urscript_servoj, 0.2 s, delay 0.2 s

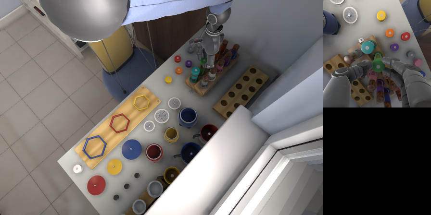R joints 101 16 -118 109 -64 2 39, 663 14 918, 0 -1 -100, -78 62 -1, 23, tips 0 -22 176, 15 22 178, -15 25 178. Torso joints 771. Base. Camera 866 -471 1655, -26 24 -94, 76 65 -4
servoj([1.7669, 0.2862, -2.0518, 1.9048, -1.1237, 0.0370, 0.6826])
rq_move(216)
set_thumb([0.000, -0.022, 0.176])
set_index([0.015, 0.022, 0.178])
set_middle([-0.015, 0.025, 0.178])
set_torso([0.771])
set_base([0.000, 0.000, 0.0000])

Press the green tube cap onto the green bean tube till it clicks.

servoj([1.7529, 0.2851, -2.0576, 1.8982, -1.1182, 0.0243, 0.6776])
rq_move(241)
set_thumb([0.000, 0.015, 0.156])
set_index([0.015, -0.009, 0.164])
set_middle([-0.015, -0.008, 0.164])
set_base([0.000, 0.000, 0.0002])
